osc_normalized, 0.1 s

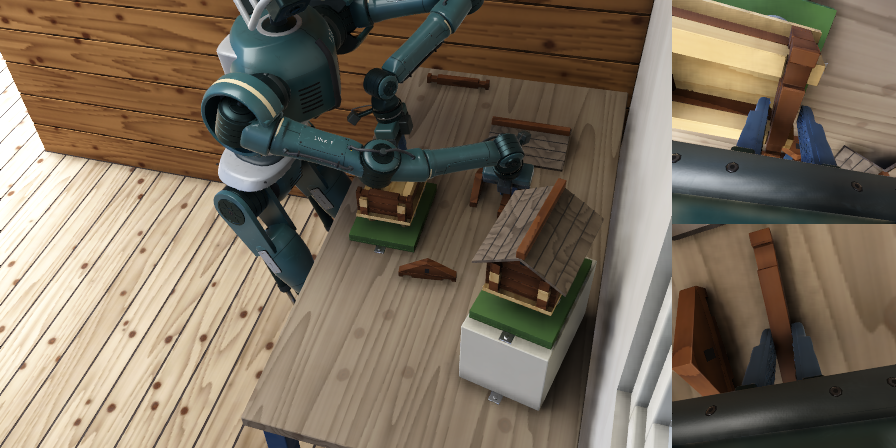R 542 135 17, -4 37 -93, 99 12 0, 17. L 300 34 129, 20 3 -98, -16 99 0, 31. Base. Camera 924 -1248 1359, -38 59 -71, 88 47 -8

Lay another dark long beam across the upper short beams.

[0.000, -0.001, 0.005, 0.000, 0.000, 0.000, 0.99, 0.000, 0.000, 0.011, 0.000, 0.000, 0.000, 0.43, 0.000, 0.000, 0.000]
